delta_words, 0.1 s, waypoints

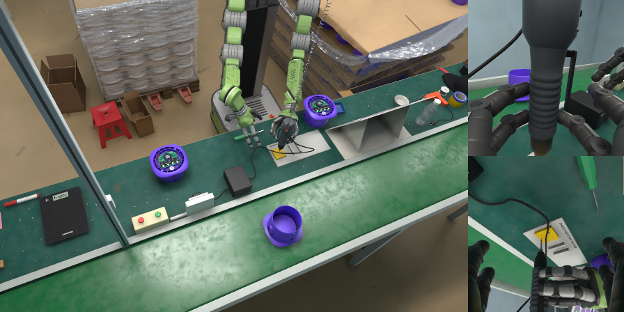R 192 1234 927, 52 86 -5, 8 1 100, 126, tips 18 -74 147, 18 74 147, -18 74 147, -18 -74 147. L 315 1241 906, -27 2 -96, -96 -4 27, 65, tips 18 57 149, 18 -25 146, -18 -25 145, -18 19 146. Base. Camera 1400, 6 84 54, 100 -8 0

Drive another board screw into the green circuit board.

R left 1 down 1 near 1t500500500i500500500m500500500r500500500 L left 2 up 13 near 1 tipaway 0 close 14t500501499i500512497m500547472r500452466 B501500500
